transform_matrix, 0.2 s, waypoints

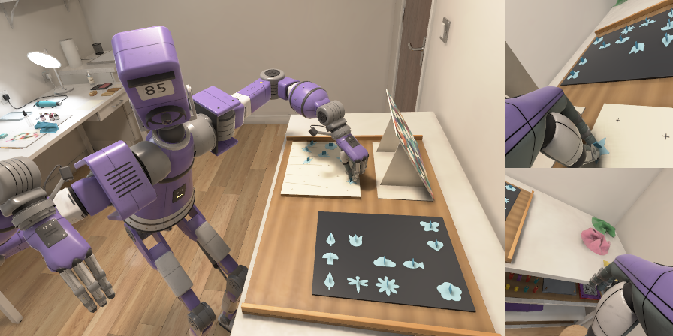R 316 -367 1116, 0 0 -100, 100 0 0, 96, tips 15 -12 123, 21 106 124, 4 106 125, -13 107 122. L 439 402 918, 7 -3 -100, -97 24 -8, 0, tips 15 -39 124, 17 -54 126, 6 -44 66, -10 -42 58. Camera 850 -427 1587, -61 57 -55, 74 66 -13
right matrix: 0.000 1.000 0.001 0.316 1.000 0.000 0.000 -0.367 0.000 0.001 -1.000 1.116; gripper: 0.096; thumb: 0.015 -0.012 0.123; index: 0.021 0.106 0.124; middle: 0.004 0.106 0.125; ring: -0.013 0.107 0.122
left matrix: -0.241 -0.968 0.069 0.439 -0.970 0.240 -0.034 0.402 0.017 -0.075 -0.997 0.918; gripper: 0.000; thumb: 0.015 -0.039 0.124; index: 0.017 -0.054 0.126; middle: 0.006 -0.044 0.066; ring: -0.010 -0.042 0.058

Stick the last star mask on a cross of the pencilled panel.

right matrix: 0.000 1.000 0.001 0.316 1.000 0.000 0.000 -0.367 0.000 0.001 -1.000 1.117
left matrix: -0.242 -0.968 0.069 0.439 -0.970 0.240 -0.034 0.402 0.016 -0.075 -0.997 0.919; gripper: 0.001; thumb: 0.015 -0.033 0.124; index: 0.016 -0.060 0.126; middle: 0.006 -0.044 0.067; ring: -0.010 -0.042 0.060
